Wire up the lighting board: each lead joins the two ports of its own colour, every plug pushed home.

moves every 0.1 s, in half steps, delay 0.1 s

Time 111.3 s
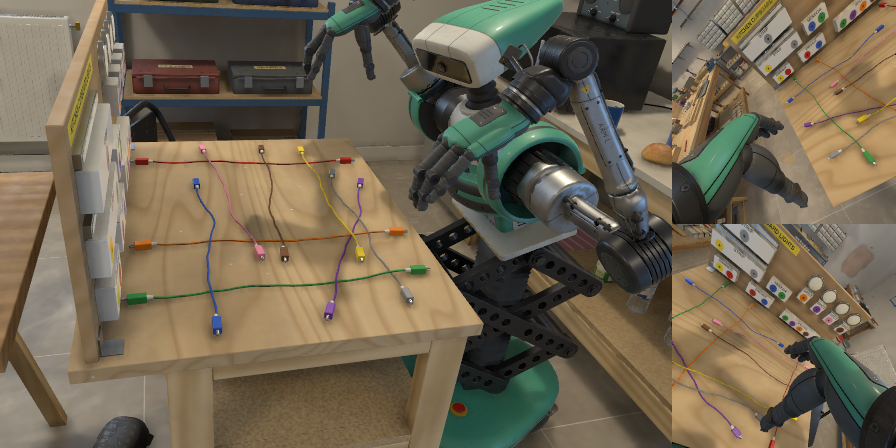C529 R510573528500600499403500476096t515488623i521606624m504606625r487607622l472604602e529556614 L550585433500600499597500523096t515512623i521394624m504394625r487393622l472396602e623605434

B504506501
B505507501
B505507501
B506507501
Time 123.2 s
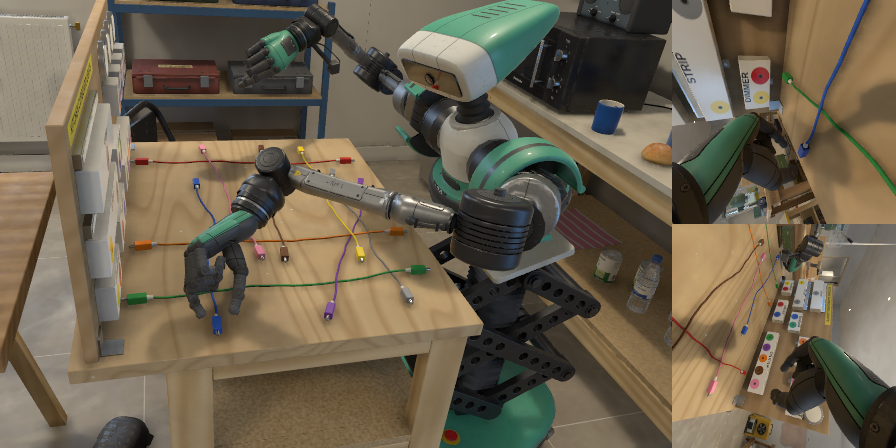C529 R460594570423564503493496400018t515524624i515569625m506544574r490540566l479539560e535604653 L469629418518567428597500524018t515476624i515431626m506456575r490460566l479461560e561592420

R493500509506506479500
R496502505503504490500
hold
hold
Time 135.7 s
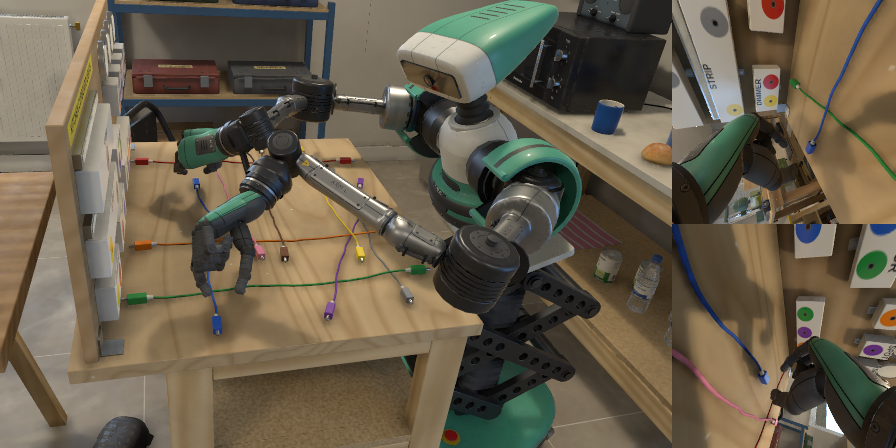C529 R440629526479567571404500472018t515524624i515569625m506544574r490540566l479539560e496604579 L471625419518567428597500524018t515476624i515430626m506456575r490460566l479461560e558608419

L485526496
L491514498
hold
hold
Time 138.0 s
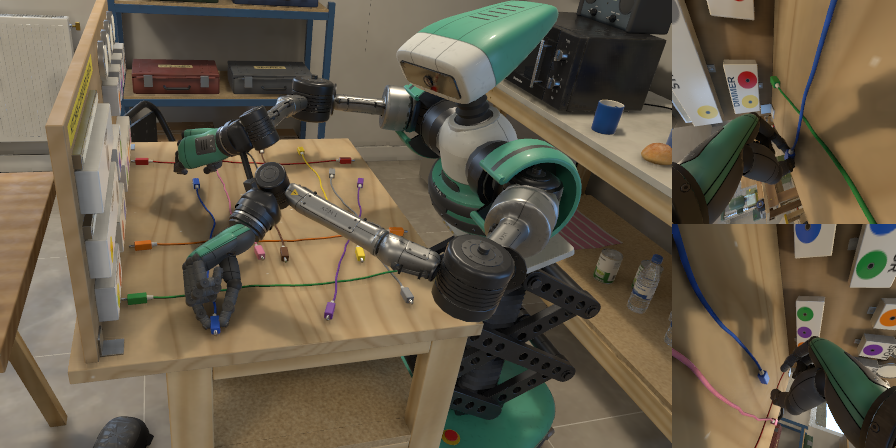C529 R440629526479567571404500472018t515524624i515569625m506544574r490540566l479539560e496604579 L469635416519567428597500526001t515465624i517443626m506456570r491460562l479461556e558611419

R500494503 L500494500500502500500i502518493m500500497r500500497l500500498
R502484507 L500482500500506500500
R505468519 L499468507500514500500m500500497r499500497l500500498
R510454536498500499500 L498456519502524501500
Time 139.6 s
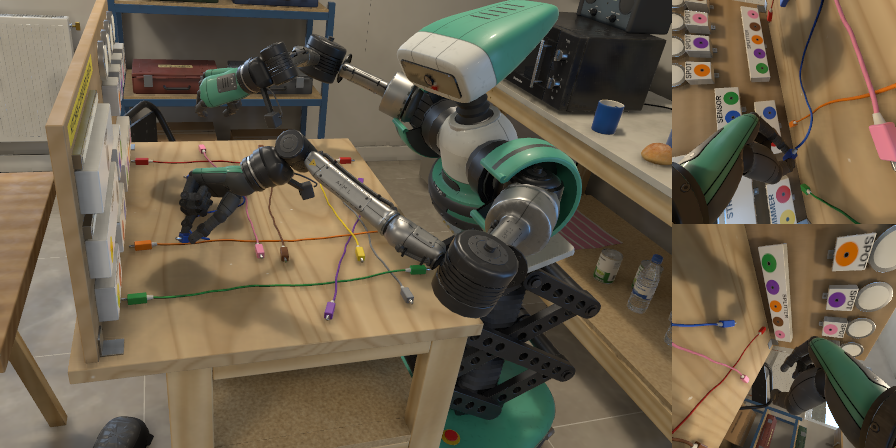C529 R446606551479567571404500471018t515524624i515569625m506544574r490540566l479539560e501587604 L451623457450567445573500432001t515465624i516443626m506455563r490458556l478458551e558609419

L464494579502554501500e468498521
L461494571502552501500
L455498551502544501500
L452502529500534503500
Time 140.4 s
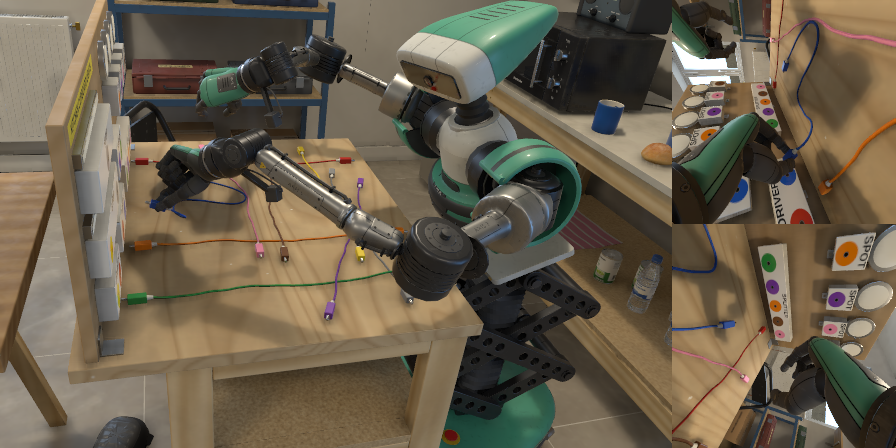C529 R447606551479567571404500471018t515524624i515569625m506544574r490540566l479539560e501588604 L433624478429567481526500404001t516465624i516443626m506455563r490457556l478458551e544611430

hold
hold
hold
L500500500
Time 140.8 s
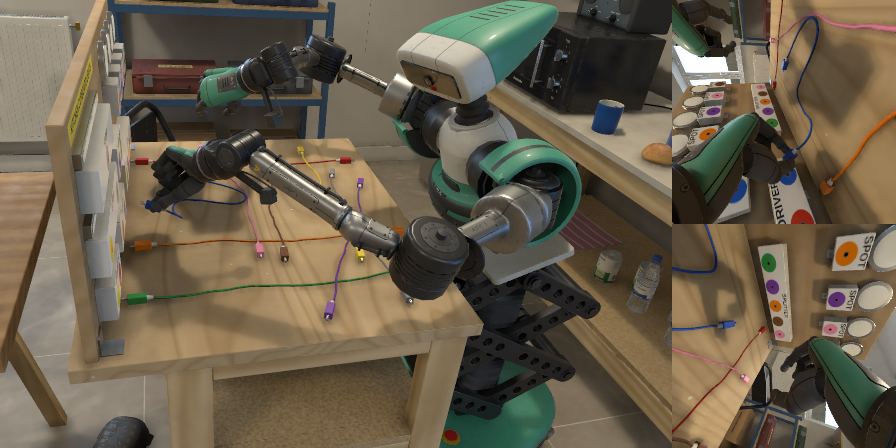C529 R447606551479567571404500471018t515524624i515569625m506544574r490540566l479539560e501588604 L433624478428567481526500403001t516465624i516443626m506455563r490457556l478458551e544611430

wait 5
L500498500
hold
hold
hold
L500496497501498496500
L496494495503496490500
L492492491505494481500
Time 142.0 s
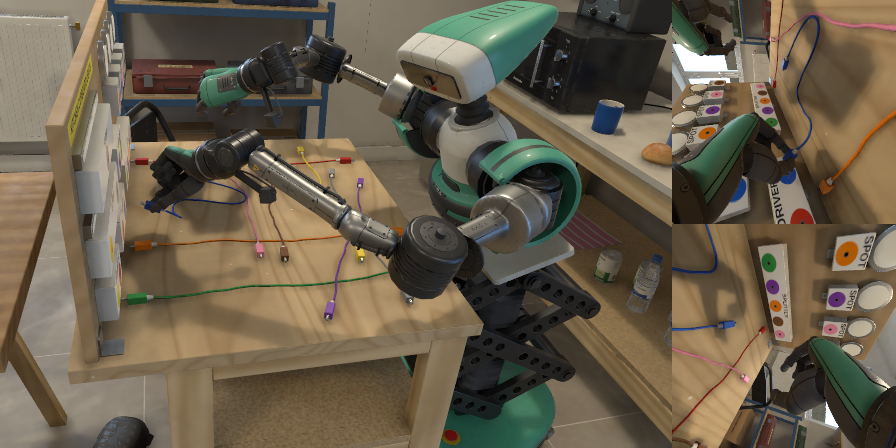C529 R447606551479567571404500471018t515524624i515569625m506544574r490540566l479539560e501588604 L433623477430568481526500404001t516465624i516443626m506455563r490457556l478458551e544611430

L489492491507492475500
L487490490506492472500
L490492490506492472500
L492492491504492478500
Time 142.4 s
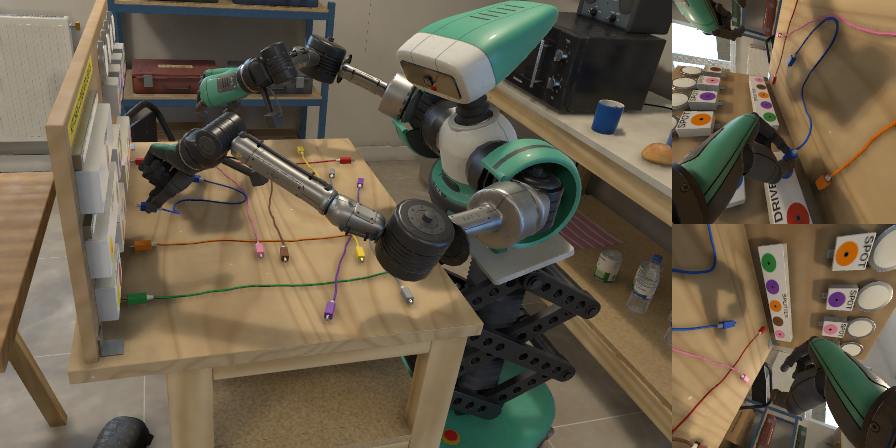C529 R447606551479567571404500471018t515524624i515569625m506544574r490540566l479539560e501588604 L431622475443580481531500405001t516465624i516443626m506455563r490457556l478458551e539608436

L493494492504494485500
L497496498502496491500
hold
L500498500500500500500
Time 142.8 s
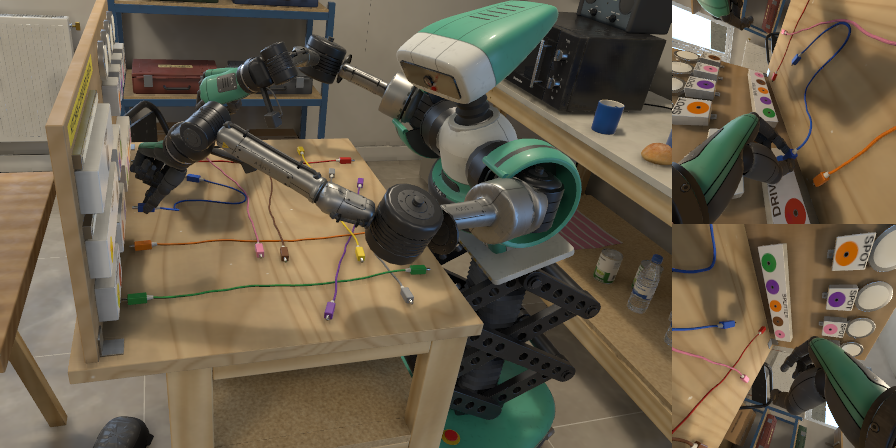C529 R447606551479567571404500471018t515524624i515569625m506544574r490540566l479539560e501588604 L430622474453586482535499406001t516465624i516443626m506455563r490457556l478458551e535604442

hold
hold
hold
L491498495502508491500
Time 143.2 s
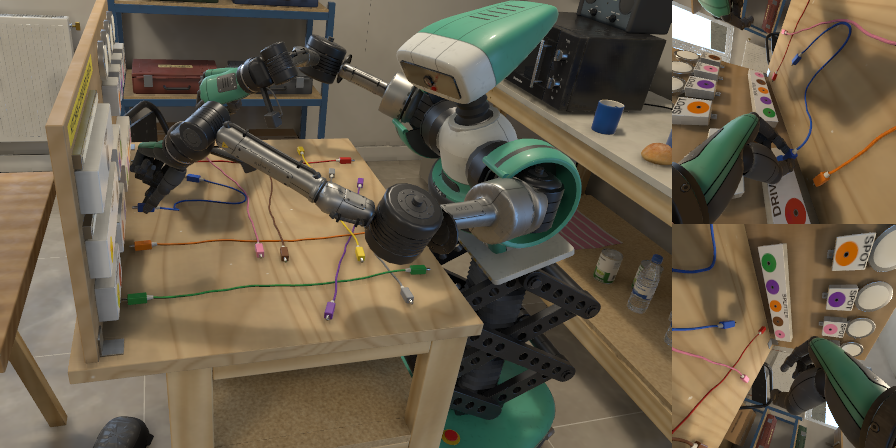C529 R447606551479567571404500471018t515524624i515569625m506544574r490540566l479539560e501588604 L430622474452586482534499406001t516465624i516443626m506455563r490457556l478458551e535604442

L482498494504514485500
L480498497503512487500
L486502499
L489498494500500500500
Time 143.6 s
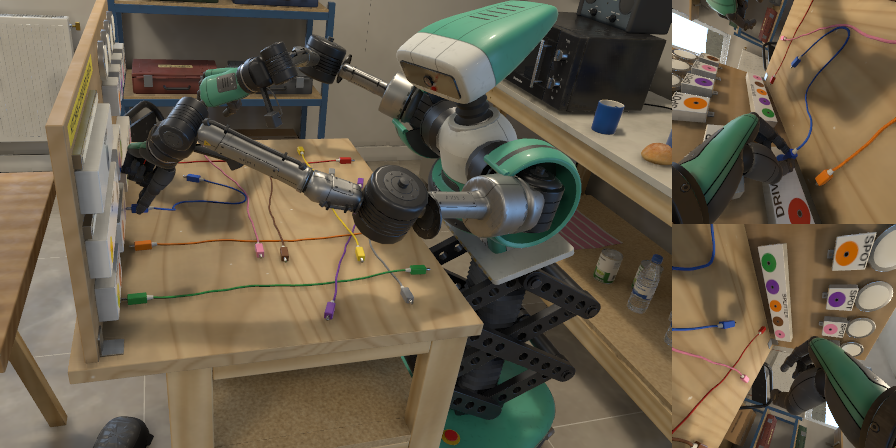C529 R446606551479567571404500471018t515524624i515569625m506544574r490540566l479539560e501588604 L427622474458590487527499404001t516465624i516443626m506455563r490457556l478458551e530602451

L489500491
L489502491
hold
hold
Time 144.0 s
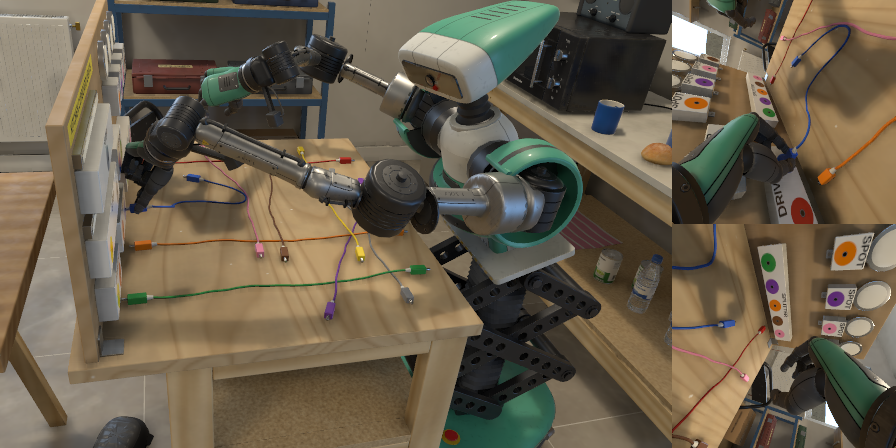C529 R447606551479567571404500471018t515524624i515569625m506544574r490540566l479539560e501588604 L427622473457589487526499404001t517465624i516443626m506455563r490457556l479458550e529601453

hold
L490504490t501473488i505526487
L487506487t503467484i507532482
L483506487i507533482
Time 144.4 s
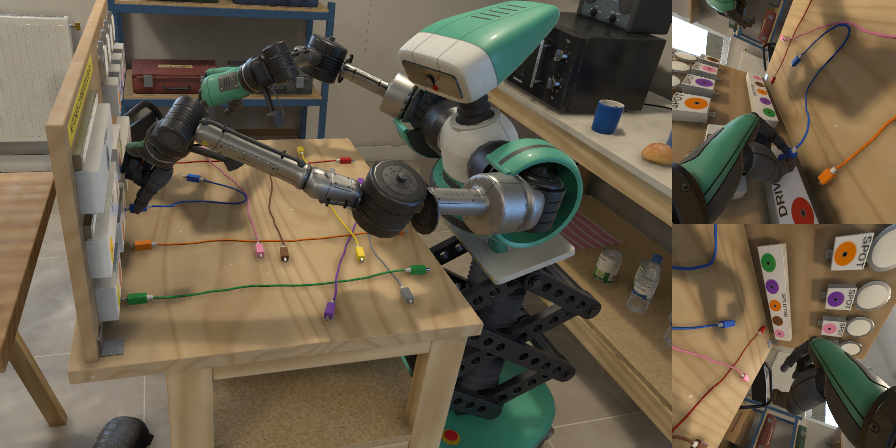C529 R447606551479567571404500471018t515524624i515569625m506544574r490540566l479539560e501588604 L426622473456589487526499403001t517465624i516443625m506455563r490457556l479458550e529601454

L483506487t503466484
L483506487
hold
hold
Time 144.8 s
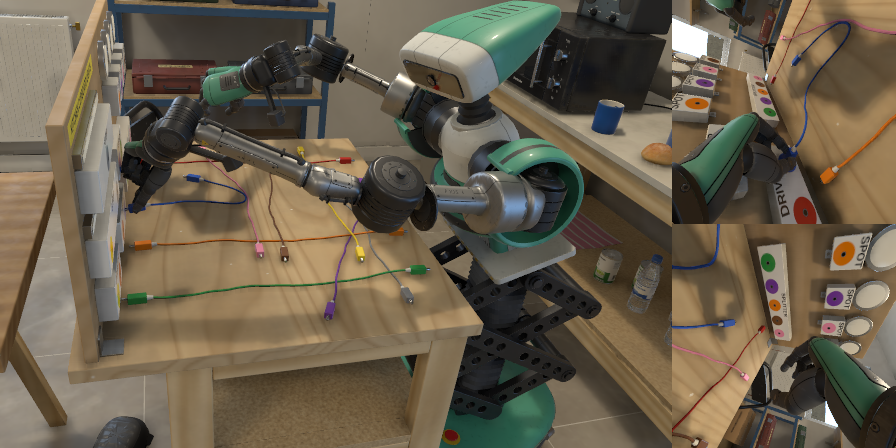C529 R448605551479567571404500471018t515524624i515569625m506544574r490540566l479539560e501588604 L426622473455588487525499403000t518464624i516443625m506455563r490457555l479458549e529600455

hold
L491508488
L495508491
L495508491
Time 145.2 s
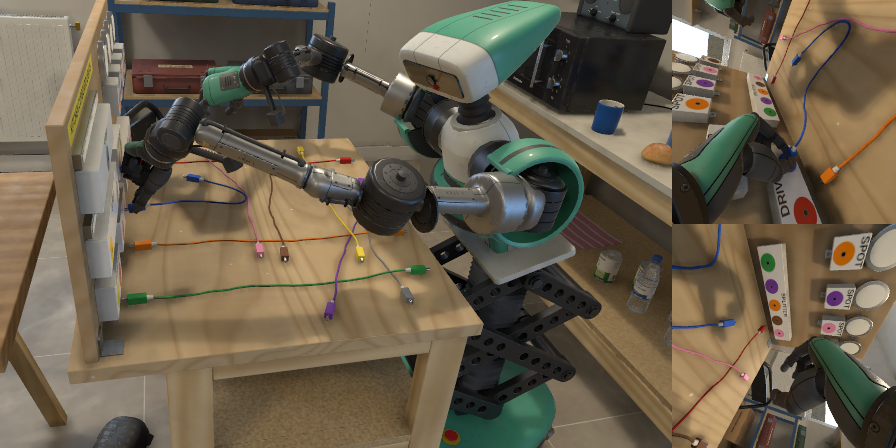C529 R448605551479567571404500471018t515524624i515569625m506544574r490540566l479539560e501588604 L426622473454588487526499403000t519464624i516443626m506455563r490457555l479458549e529601454

R494504498
hold
hold
L493510489
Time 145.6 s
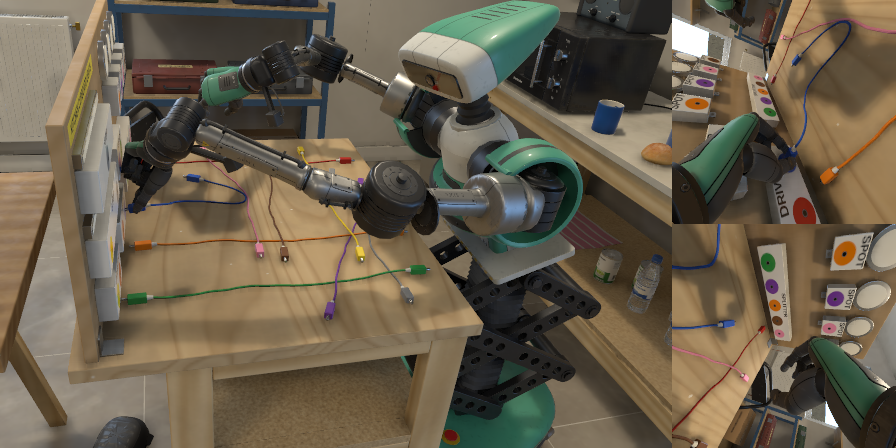C529 R447606551479567571404500471018t515524624i515569625m506544574r490540566l479539560e501588604 L426622473455588487526499403000t518464624i516443626m506455563r490457556l479458549e529601453

L494510488
hold
hold
hold
L494510488
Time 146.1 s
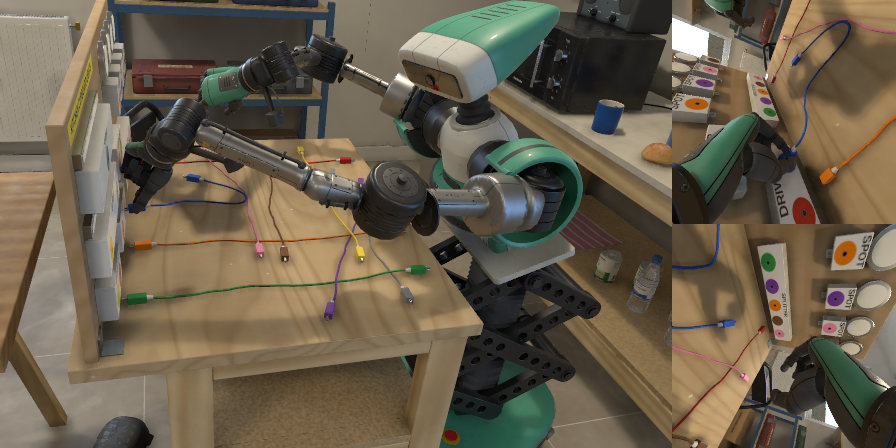C529 R447606551479567571404500471018t515524624i515569625m506544574r490540566l479539560e501588604 L426622473455588487526499403000t518464624i516443626m506455563r490457556l479458550e529601453

hold
hold
hold
hold
L494512488
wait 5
L493512487
L491514485
L488514483
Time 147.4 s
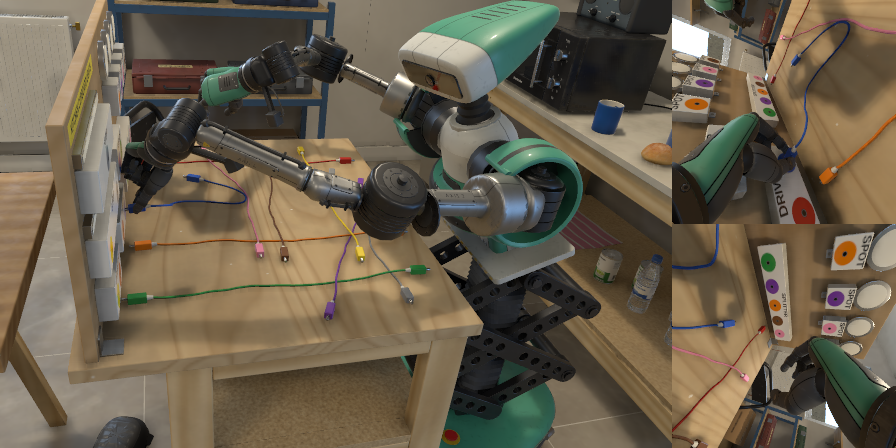C529 R447606551479567571404500471018t515524624i515569625m506544574r490540566l479539560e501588604 L426622473455588487526499403000t517464624i516443626m506455563r490457556l479458550e529602453

L485514483
L483514482
hold
hold
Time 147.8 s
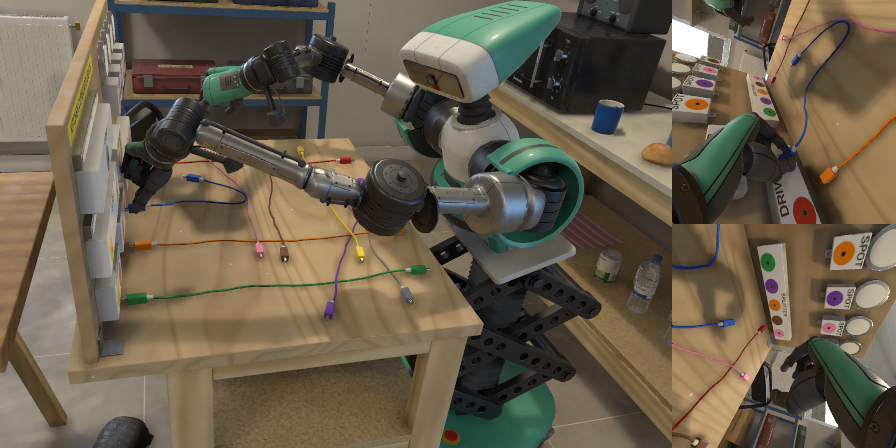C529 R448605551479567571404500471018t515524624i515569625m506544574r490540566l479539560e501588604 L426622473454588487525499403000t518464624i516443626m506455563r490457556l479458549e529601455

hold
L495508491t500482494i503518493l500500501
L501500498t499500500i500501500r500500499l500500501
L502498501t500501500i500499500r500500499l501500500
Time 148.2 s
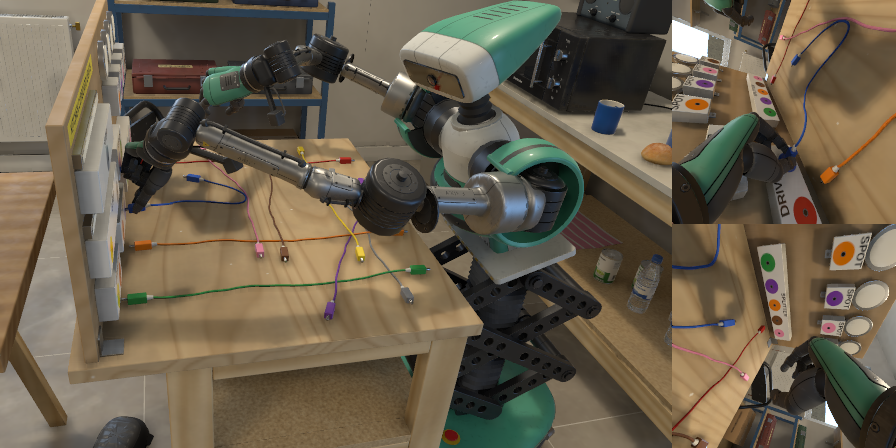C529 R448605551479567571404500471018t515524624i515569625m506544574r490540566l479539560e501588604 L426622473454588487526499403000t518464624i516443626m506455563r490457556l479458549e529601454

L501496498t501501500i500498500r499500500l500500501
L507490501t501501499i500498499r499500500l500500501
L516482502t501501499i500498499l499500501e507486488
L531474506t498508499i499492499m500502503r500501502l500501504
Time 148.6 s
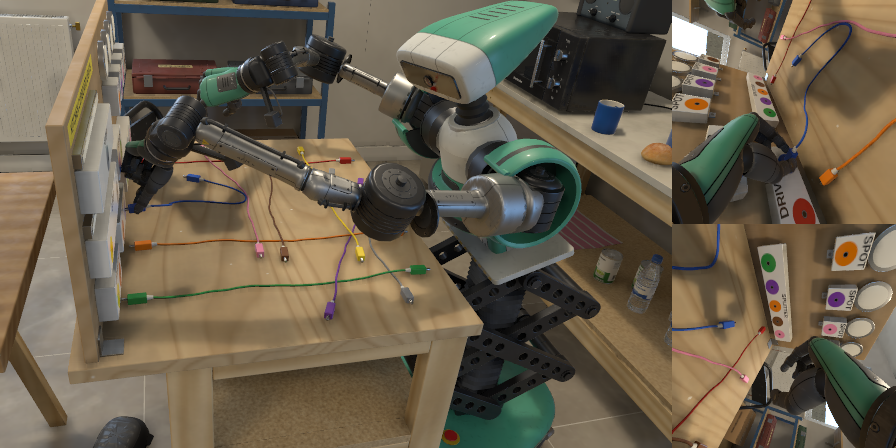C529 R447606551479567571404500471018t515524624i515569625m506544574r490540566l479539560e500588604 L427621474456589486527499404004t518467625i516440626m506455563r490457555l479458549e530601452

L543468510500500503500t497510500i499490500m500501503r500502506l500502506
L544474511496500515500m500501507r500501504l500502504
L538486509495500526500r500501507l501501506
L528506506491502538500t499501500l500501504
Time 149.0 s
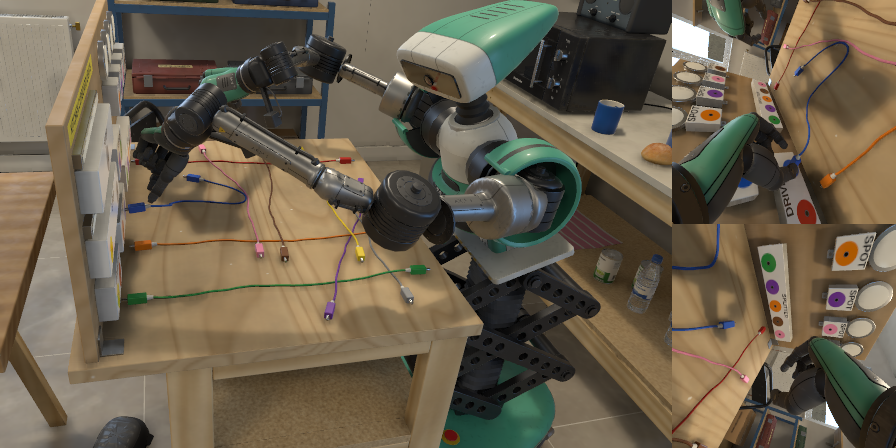C529 R447606551479567571404500471018t515524624i515569625m506544574r490540566l479539560e501587604 L434615476451586485528499404018t516476624i515431625m506456568r490459560l479460554e538602439

L516518505490504545500m500500502r500501505
L502526501489504544500m500500502r500500502l500500502e542536452
L487528497491502538500m500500502e529528469
L478524496494502528500m500500502
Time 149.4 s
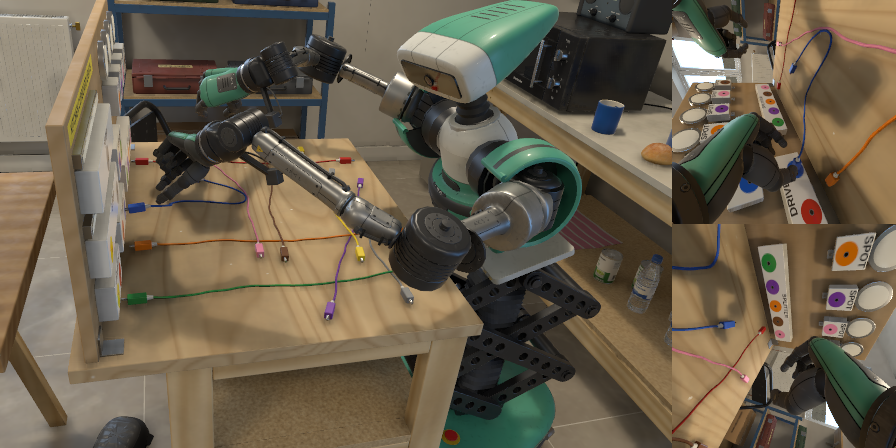C529 R447606551479567571404500471018t515524624i515569625m506544574r490540566l479539560e501587604 L436618476430569480527499404018t515477624i515430625m507457571r490460565l479461558e545608430

L478520496497502518500m500500502
Lm500500502
L496502499
hold
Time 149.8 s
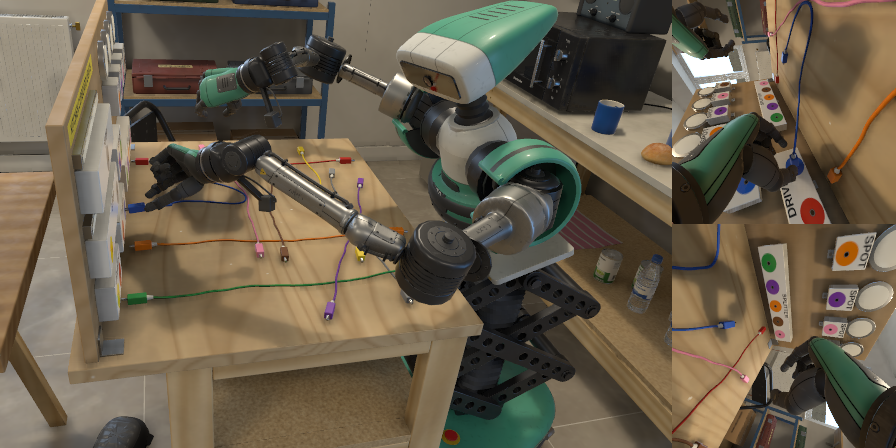C529 R446606551479567571404500471018t515524624i515569625m506544574r490540566l479539560e501588604 L432621475421558479526499403018t515477624i515430625m507457573r490460566l479461559e546612428

hold
hold
L490504497499498502500t500496500i500504500
L481508495
L478510493500498503500i500505500
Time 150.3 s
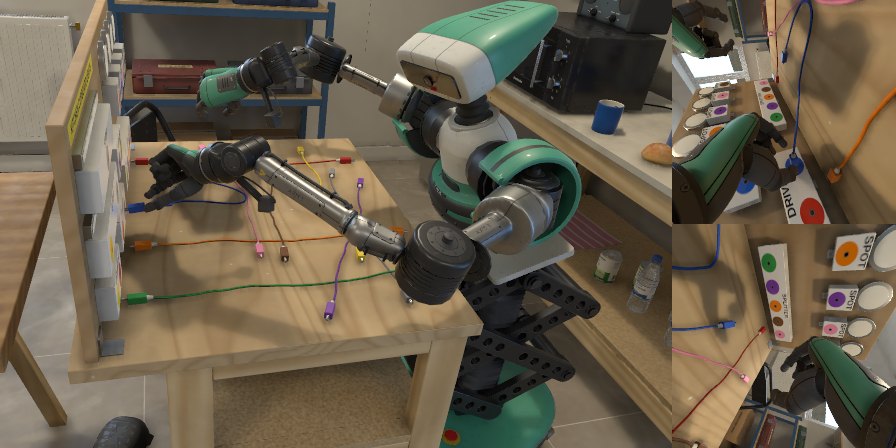C529 R447606551479567571404500471018t515524624i515569625m506544574r490540566l479539560e501588604 L430621475421557478526499404016t515475624i515431625m507457574r490460566l479461559e545612429

L482508494502498501500t499497500i500505500
L488504496t499497500i500505500
L494500498i500505500
Lt500497500i500505500
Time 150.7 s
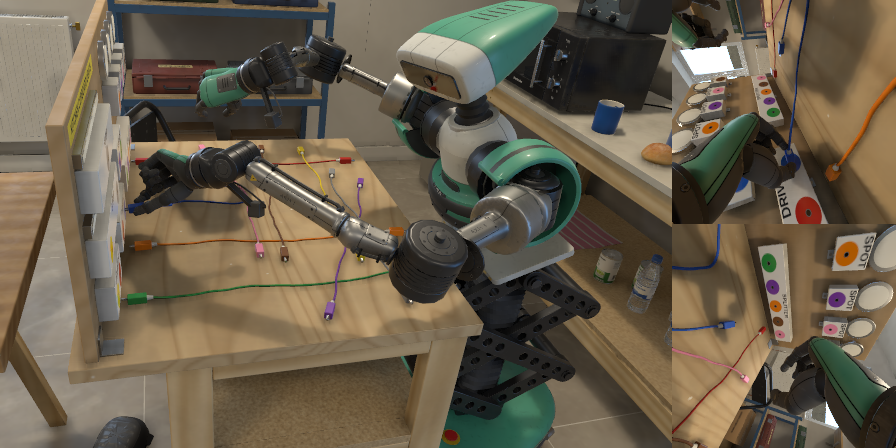C529 R446606551479567571404500471018t515524624i515569625m506544574r490540566l479539560e501588604 L427623474421557478527500404009t515471624i515437625m507457574r490460566l479461559e544613430

Lt500497500i500505500
L500498500t500496500i500505500
Lt500496500i501505500
Lt500496500i500501500
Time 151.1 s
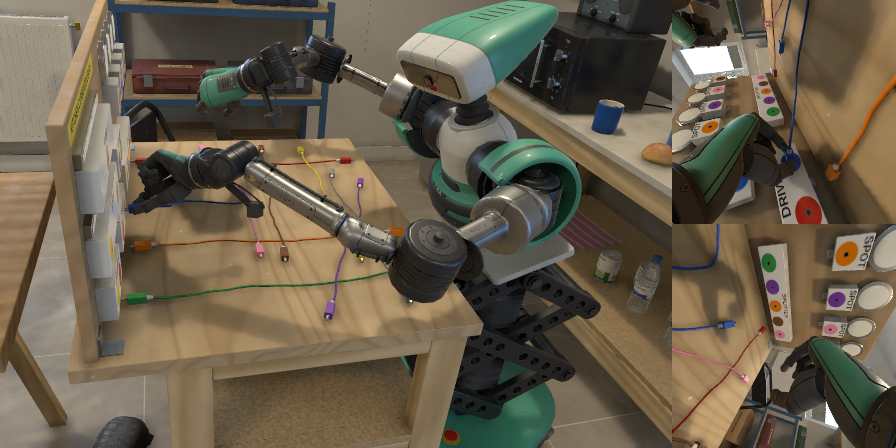C529 R447606551479567571404500471018t515524624i515569625m506544574r490540566l479539560e501588604 L427623474421557478527500404004t515468624i516441626m507457574r490460566l479461559e544613430

Lt500494498i501508497
Lt502482493i504520491m500500497r500500498l500500498
Lt503471487i506531484r500500497
Lt504469486i505531483m500500497l501500497
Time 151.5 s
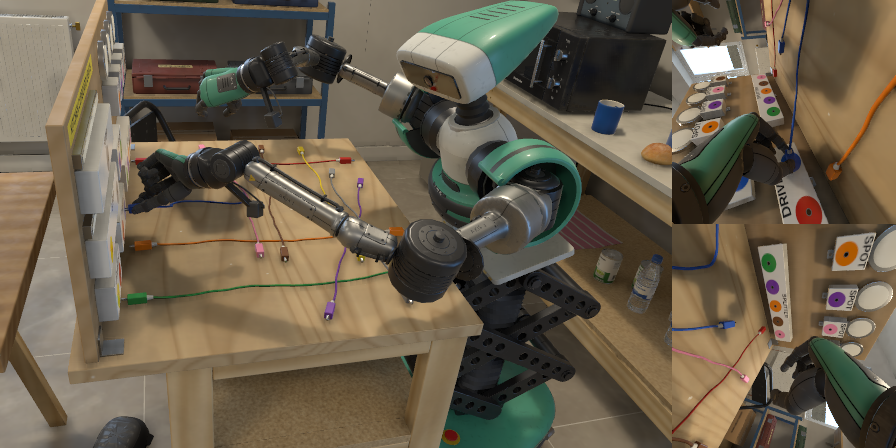C529 R447606551479567571404500471018t515524624i515569625m506544574r490540566l479539560e501588604 L427623473421557478527500404002t515467624i517444625m507457574r490460565l479461559e544613430

Lt505469486i502531483m500500497r500500497
L497500500m500500497r500500497l501499498
L494500498t508469486m500500497l500500498
L492500494m500500497r500500497l500500498
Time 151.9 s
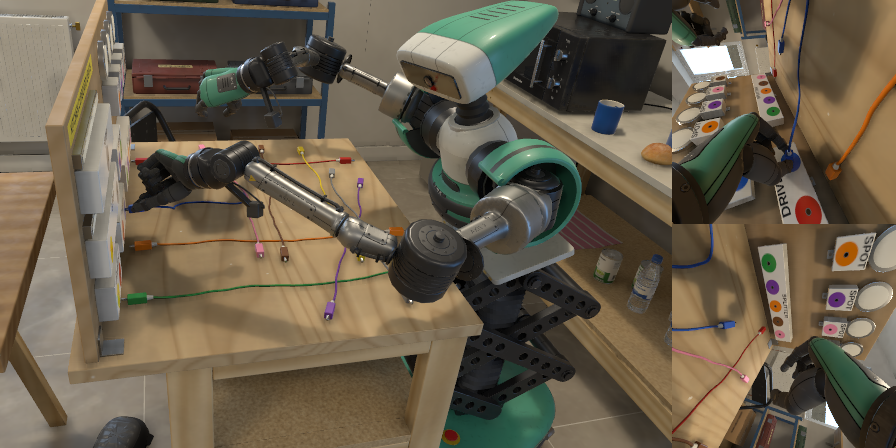C529 R447606551479567571404500471018t515524624i515569625m506544574r490540566l479539560e501588604 L427623473421557477527500404000t512465624i517445625m507457569r490460562l479460556e544613430

hold
Lt508469485m500500497r500499497l500499498
hold
hold
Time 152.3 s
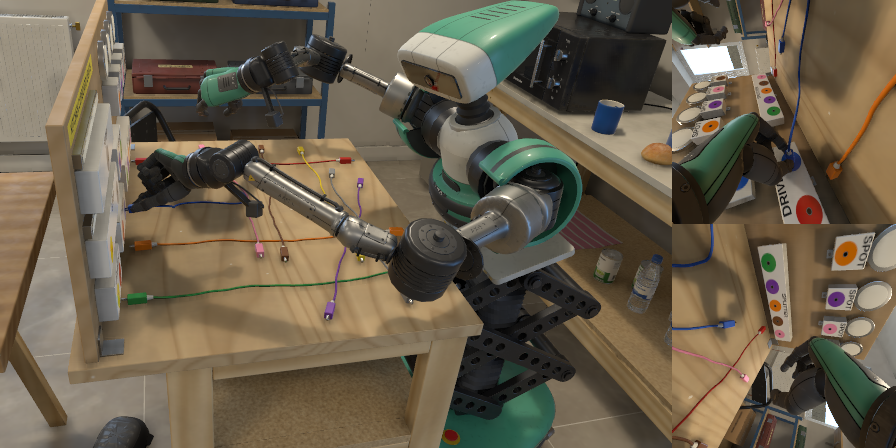C529 R447606551479567571404500471018t515524624i515569625m506544574r490540566l479539560e501588604 L426623473421557478527500404000t513465624i517445625m507456566r490460559l479460553e544613431

Lm500499498r500499498l500499498
L492504497
L492506497
L492508494t508468485i506531482m500499499r499499499
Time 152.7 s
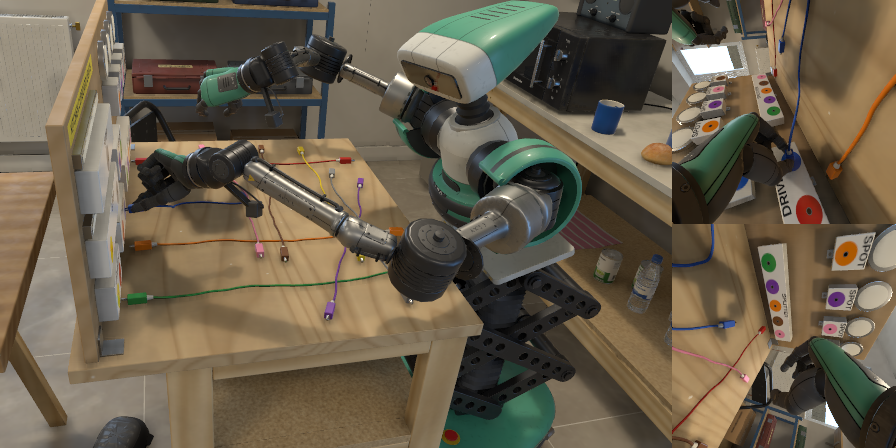C529 R447606551479567571404500471018t515524624i515569625m506544574r490540566l479539560e501588604 L426623473421557478527500404000t514465623i517444625m507455563r490458556l478459551e543613431

L489508491
L486506492
L485506491
L483506489
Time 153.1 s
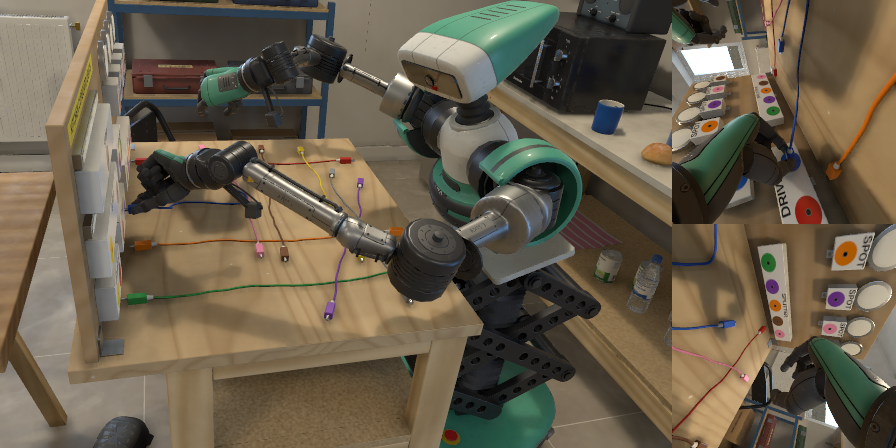C529 R447606551479567571404500471018t515524624i515569625m506544574r490540566l479539560e501588604 L426623473421557478527500404001t517466624i516445625m507455563r490458556l478458551e543613431

hold
hold
Lt501468484i507531483r500499500
hold
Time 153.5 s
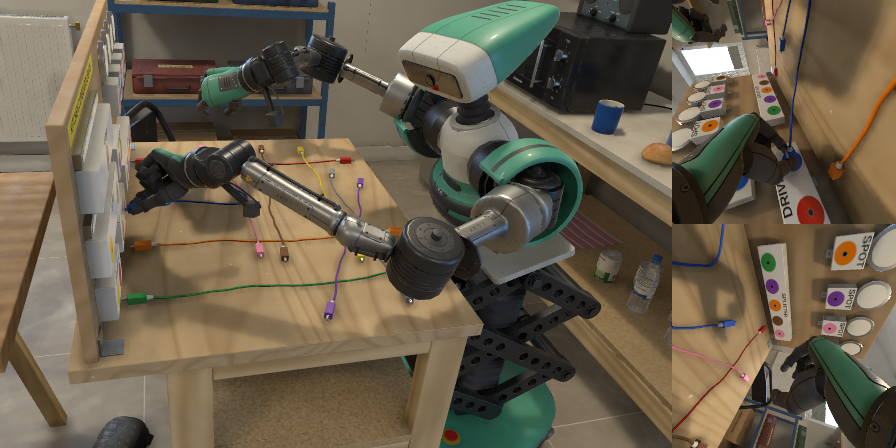C529 R447606551479567571404500471018t515524624i515569625m506544574r490540566l479539560e501588604 L425623473421557478527500404001t520466624i516445625m507455563r490458556l478458551e543613432

hold
L491510488t500469485
L494508488
hold
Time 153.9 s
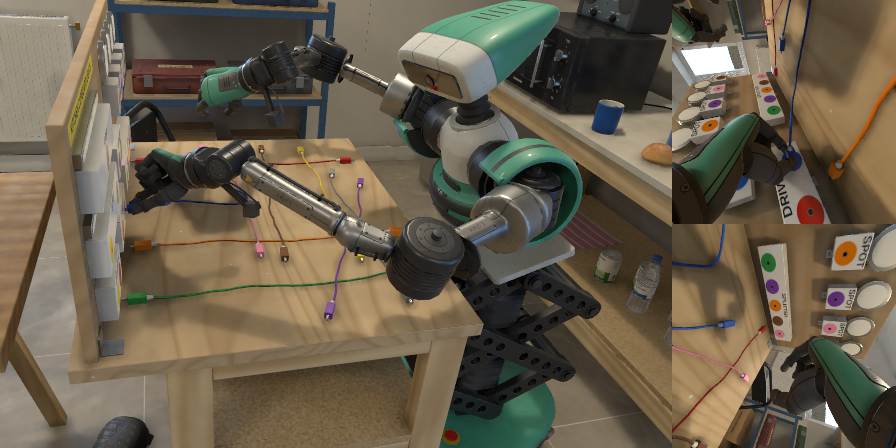C529 R447606551479567571404500471018t515524624i515569625m506544574r490540566l479539560e501588604 L425623473420557478527500404000t520465623i516444625m507455563r490457556l478458551e543613431

hold
L493508489t499470486i507532482
hold
hold
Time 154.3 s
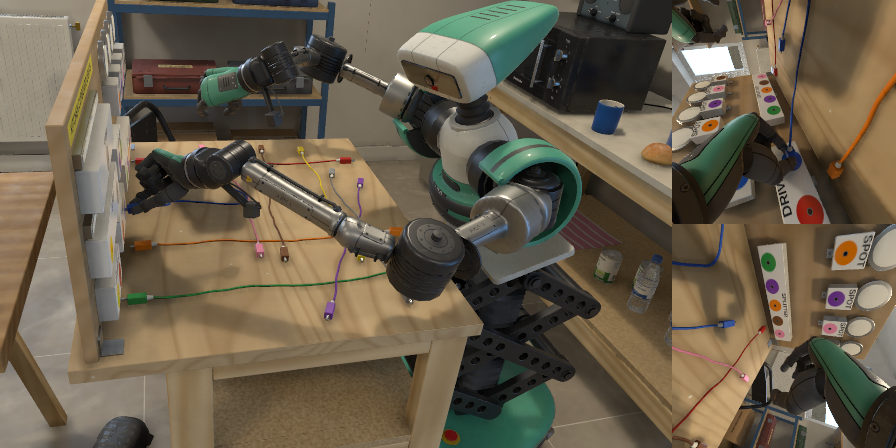C529 R447606551479567571404500471018t515524624i515569625m506544574r490540566l479539560e501588604 L425623473420557478527500404001t519465623i516444625m507455563r490457556l478458551e543613431

L494508488
hold
L494508488
Lt499470486
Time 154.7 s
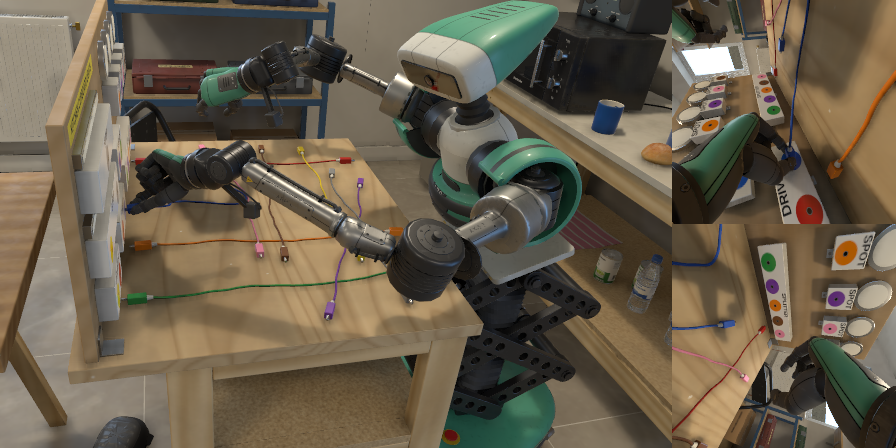C529 R447606551479567571404500471018t515524624i515569625m506544574r490540566l479539560e501588604 L426623473420557478526500404001t518465623i516444625m507455563r490457556l478458551e543613431

hold
hold
L494508488
L493508487
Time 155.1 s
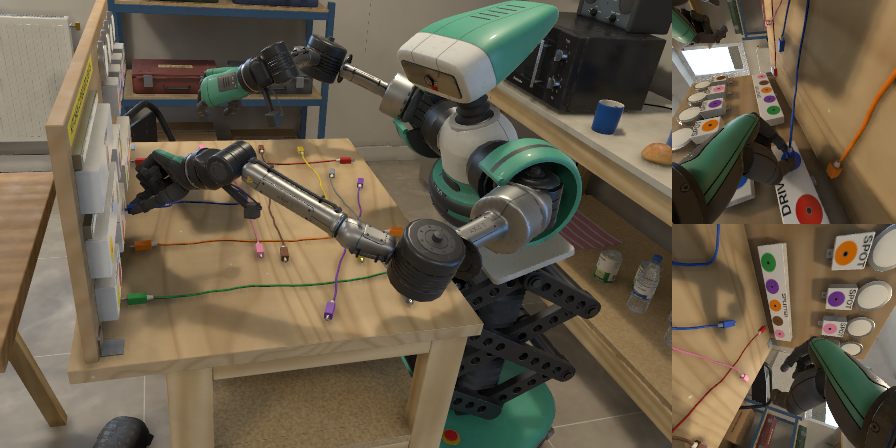C529 R447606551479567571404500471018t515524624i515569625m506544574r490540566l479539560e501588604 L426623473420557478526500404001t517465623i516444625m507455563r490457556l478458551e543613431

L491508485t500470486i507533481
L488508486
L485508486
L484508485
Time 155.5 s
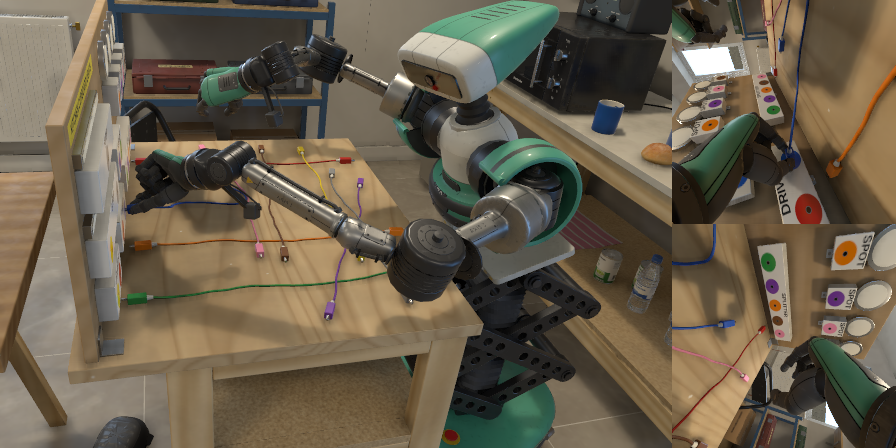C529 R447606551479567571404500471018t515524624i515569625m506544574r490540566l479539560e501588604 L426623473421557479526501404001t516465623i516444625m507455563r490457556l478458551e543614431

hold
Lt503469485
hold
L485510483
hold
L487510487
L492510491
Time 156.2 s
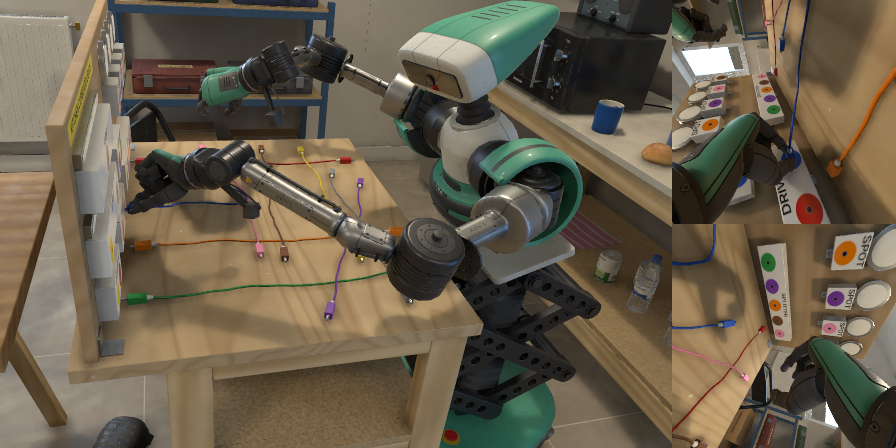C529 R447606551479567571404500471018t515524624i515569625m506544574r490540566l479539560e501588604 L425623473421557479526500404001t517465623i516444625m507455563r490457556l478458551e543614432

L494510495
hold
hold
hold
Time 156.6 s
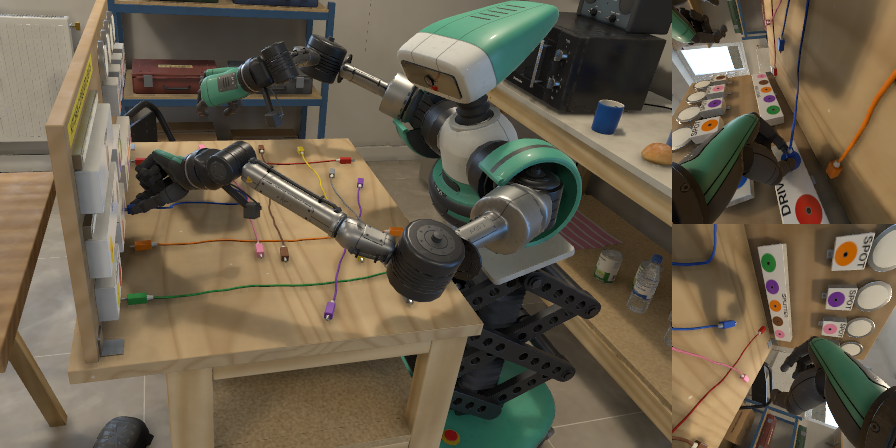C529 R447606551479567571404500471018t515524624i515569625m506544574r490540566l479539560e501588604 L426623473421557478527500404001t517465623i516444625m507455563r490457556l478458551e543614431

L491510493
hold
L489510491
L485510491
L483512489
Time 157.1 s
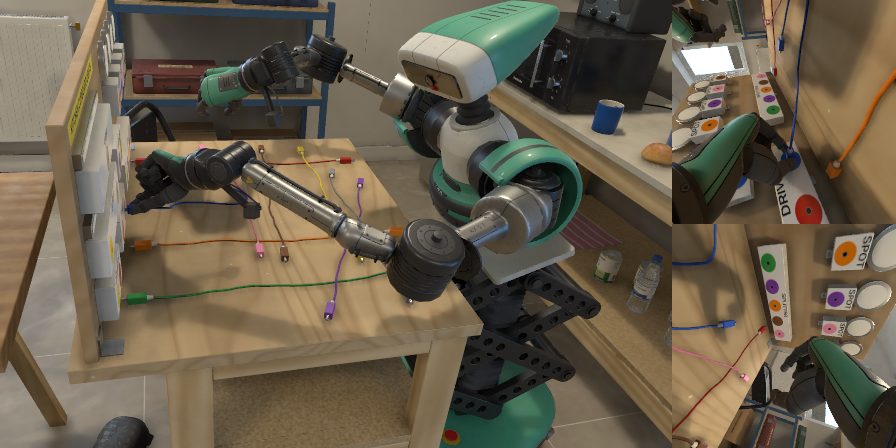C529 R447606551479567571404500471018t515524624i515569625m506544574r490540566l479539560e501588604 L425623473421557478527500404001t517465623i516444625m507455563r490457556l478458551e543614431

L481512488
hold
hold
L487510490
hold
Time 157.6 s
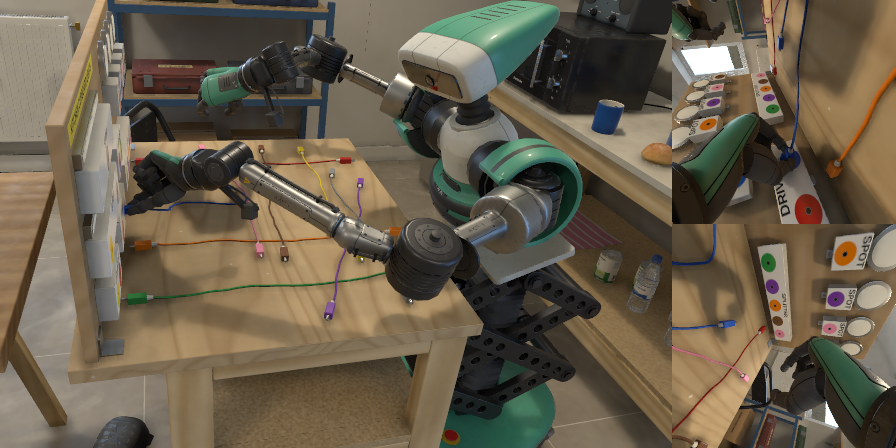C529 R447606551479567571404500471018t515524624i515569625m506544574r490540566l479539560e501588604 L424623473421557478527500404001t517465623i516444625m507455563r490457556l478458551e542614432

hold
R495512494500492500500 L495504496t501483494i503517493
R493522487500482500500 L503500500t500501500i500501500
R490538480500468500500 L503500500i500499500
R491548473500456500500 L503500500t500501500i499499500
